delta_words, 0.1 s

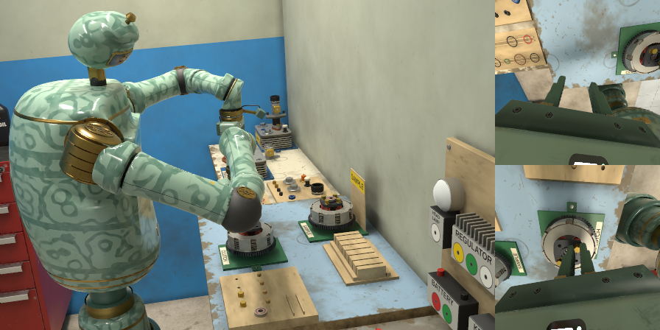R -53 571 1289, -1 100 0, -91 -1 -41, 11. L -72 475 1527, 0 100 0, -21 0 -98, 45. Base. Camera 1519, -2 31 95, 100 7 0

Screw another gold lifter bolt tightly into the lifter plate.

R right 0 cw 8 close 5 L right 0 B500500500
